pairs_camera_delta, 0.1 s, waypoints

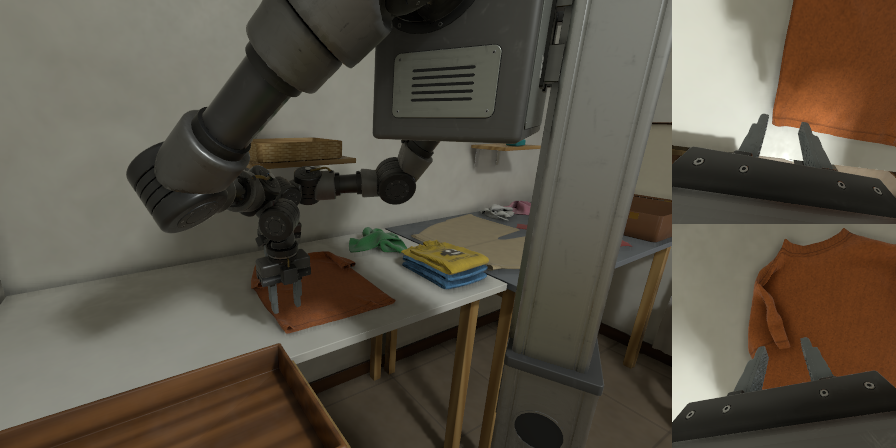R -171 95 1009, -16 83 53, 87 -14 48, 47. L -114 183 800, 1 93 38, 88 -18 43, 43. Base. Camera 1234, 0 -96 -29

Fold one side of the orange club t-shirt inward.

R: position x=-1 y=+6 z=+2 rotation rx=+0.0 ry=+0.0 rz=+0.1 | L: position x=+1 y=+5 z=+1 rotation rx=+0.2 ry=-0.1 rz=-0.2 | base forward=+0 left=+0 turn_left=+0.0
